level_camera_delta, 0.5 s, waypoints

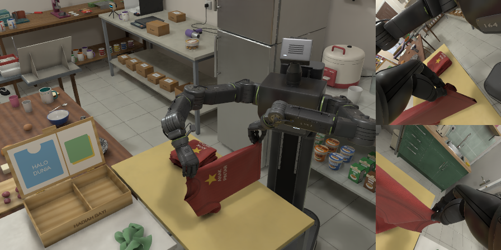R -21 867 1051, 1 100 0, 52 0 -85, 0, tips 11 31 105, 18 42 105, 3 43 106, -10 34 100, -23 40 92. L 254 866 1256, 0 100 0, 67 0 -75, 1, tips 13 -29 105, 18 -43 106, 7 -43 106, -11 -39 103, -23 -40 92. Base. Camera 1138, -2 53 85, 100 4 0

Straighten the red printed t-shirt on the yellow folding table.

R517520477500500500500t506539477i498479489m502489494r500500500l500500500 L518520477500500500499t505462478i498521490m497511494r500501500l500500500 B500500500
